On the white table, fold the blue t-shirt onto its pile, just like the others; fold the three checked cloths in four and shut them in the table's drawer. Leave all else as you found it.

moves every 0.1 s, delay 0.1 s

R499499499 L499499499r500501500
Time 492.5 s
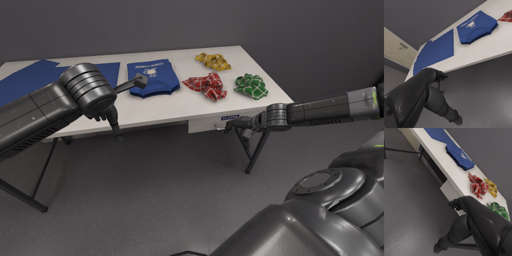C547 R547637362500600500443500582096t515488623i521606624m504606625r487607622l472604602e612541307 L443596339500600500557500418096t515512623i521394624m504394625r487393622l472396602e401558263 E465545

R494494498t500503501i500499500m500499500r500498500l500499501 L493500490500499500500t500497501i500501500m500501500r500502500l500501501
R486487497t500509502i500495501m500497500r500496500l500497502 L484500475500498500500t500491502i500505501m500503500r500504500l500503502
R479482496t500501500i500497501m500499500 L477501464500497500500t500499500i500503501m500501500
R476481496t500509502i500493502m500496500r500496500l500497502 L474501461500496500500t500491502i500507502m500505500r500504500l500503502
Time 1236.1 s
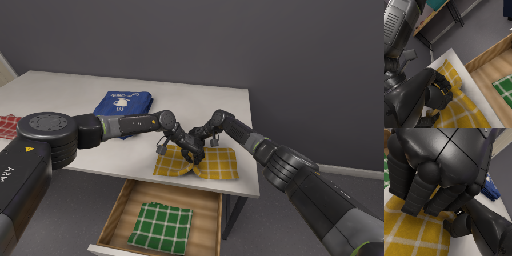C545 R504663377499600500403499523003t516542622i521560625m504560624r488558622l473560609e560594307 L501650351500600500401500512000t516458621i521442624m504443624r488446621l472444609e427569309 E497545

Rt501508497i500493498
R501499498l500499500
hold
Ri499493498m500497499
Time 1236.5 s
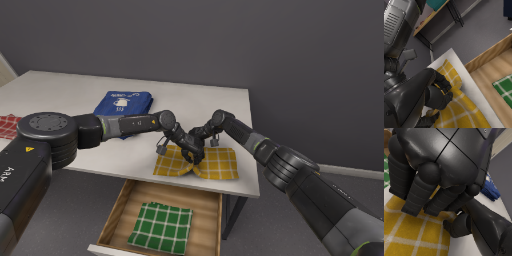C545 R504663376499600500403499523002t516542621i521559625m504559625r488556622l473558609e560594307 L501650351500600500401500512000t516458621i521442624m504443624r488446621l472444609e427569309 E497545

Rl500499500
Rr500499499
Rt501509497i500492498
hold
Rm500496499
Rr500499500l500499500
R500500499500500499500t501510497i499492497
hold
Ri500491497m501496498
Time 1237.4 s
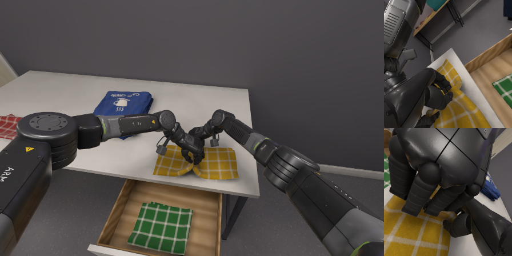C545 R504663377500600500403500523002t516542622i521559625m504559625r488555621l473556609e560594307 L501650351500600500401500512000t516458621i521442624m504443624r488446621l472444609e427569309 E497545

Ri500491497m501495498r500499500l500499500
R500498499
R500495499
R501491499t501511496
R500489499 L500498499
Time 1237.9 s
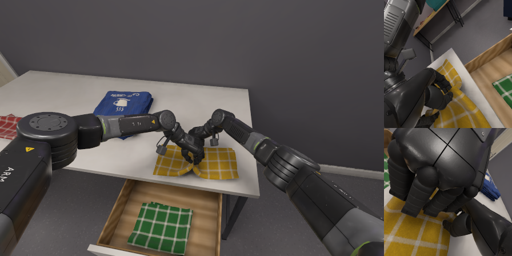C545 R504662376500600500403500523002t516542623i521559625m504558625r488554621l472555609e560594307 L501650351500600500401500512000t516458621i521442624m504443624r488446621l472444609e427569308 E497545

R500488499
R500489499r500499500 L500497499
R500488499 L500496499
R500488499 L499494499
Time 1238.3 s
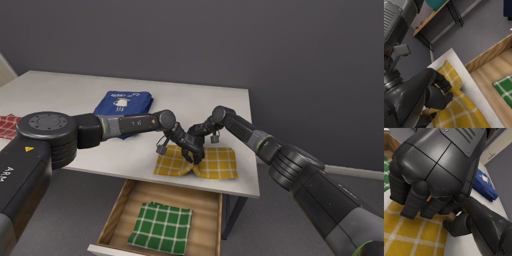C545 R504658377500600500403500523002t516542623i521559625m504558625r488554621l472555609e563593307 L501649351500600500401500512000t516458621i521442624m504443624r488446621l472444609e427569308 E497545

R500487499 L499492498
R501487499 L499489498
R501486499 L499488499
R501486499 L499487499
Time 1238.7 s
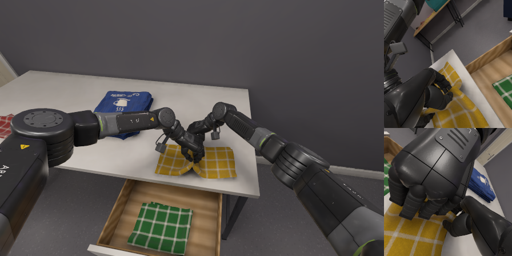C545 R505653377500600500403500523002t516542623i521559625m504558625r488553621l472555609e565592307 L501646351500600501401500512000t516458621i521442624m504443624r488446621l472444609e426567309 E497545

R500488499 L500489499
L500493499
hold
hold
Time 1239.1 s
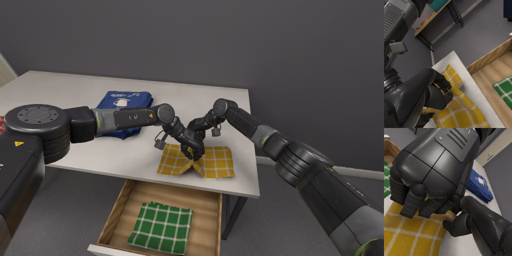C545 R505650377500600500403500523002t516542623i521559625m504558625r488553621l472555609e566591308 L501643351500600500401500512000t516458621i521442624m504443624r488446621l472444609e425565309 E497545

hold
R499489499 L500490499
R499480498e507491503 L500481499
R500474499e508488504 L500475499
R501477498 L500476498
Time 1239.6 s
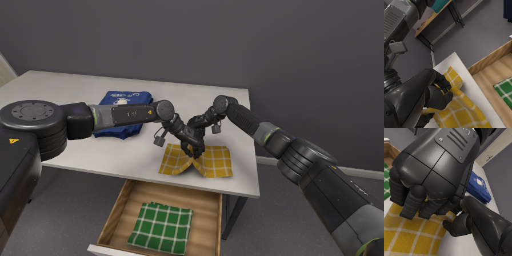C545 R505645377500600500403500523002t516542623i521559625m504558625r488553621l472555609e568589308 L501638351500600501401500512000t516458621i521442624m504443624r488446621l472444609e424562309 E497545

R500476499 L500476499
R500477499 L499477499
R500476499 L499476499
R500476499 L499476499
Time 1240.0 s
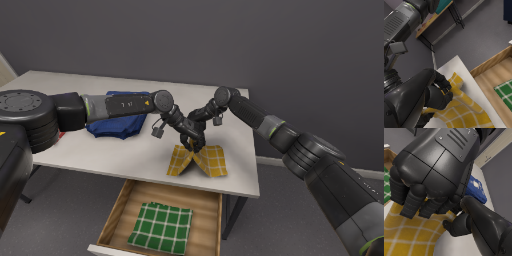C545 R505636377500600500403500523002t516542623i521559625m504558625r488553621l472555609e571586309 L500629351500600501401500512000t516458621i521442624m504443624r488446621l472444609e422556309 E497545

R500476498 L500476499
R499476499 L500477498
R500477498 L500478498
R500478498 L500478498
